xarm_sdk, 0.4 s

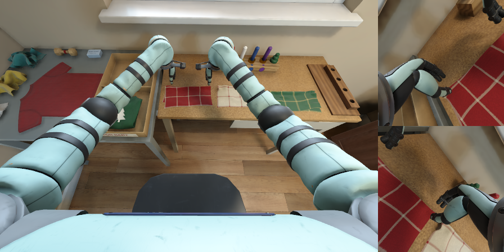R 636 -92 815, -21 -1 -98, 98 3 -21, 26, tips 13 20 105, 18 58 106, 3 59 105. L 643 87 813, -21 1 -98, -98 5 21, 26, tips 12 -20 105, 18 -58 106, 3 -59 105. Base. Head 0 55. Camera 151 6 1313, 43 0 -90, 0 -100 0
right.set_servo_cartesian([636.4, -91.6, 814.6, -167.9, 0.4, 91.8])
right.set_gripper_position(272)
right.move_thumb(12.6, 20.0, 104.6)
right.move_index(17.8, 58.4, 105.7)
right.move_middle(3.1, 58.5, 105.2)
left.set_servo_cartesian([642.7, 87.4, 813.4, 167.8, -0.1, -92.9])
left.set_gripper_position(275)
left.move_thumb(12.4, -20.0, 104.8)
left.move_index(18.1, -58.3, 105.6)
left.move_middle(3.4, -59.1, 105.2)
base.move(0.0, 0.0, 0.0)
head.move(0.1, 55.0)

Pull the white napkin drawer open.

right.set_servo_cartesian([634.1, -94.9, 816.2, -168.1, 0.1, 91.8])
right.move_thumb(12.6, 19.9, 104.6)
right.move_index(17.9, 58.6, 105.8)
right.move_middle(3.1, 59.1, 105.7)
left.set_servo_cartesian([640.3, 84.2, 815.8, 168.0, 0.2, -92.9])
left.set_gripper_position(274)
left.move_thumb(12.5, -19.5, 104.8)
left.move_index(18.1, -58.4, 105.5)
base.move(-35.6, -64.5, 0.0)
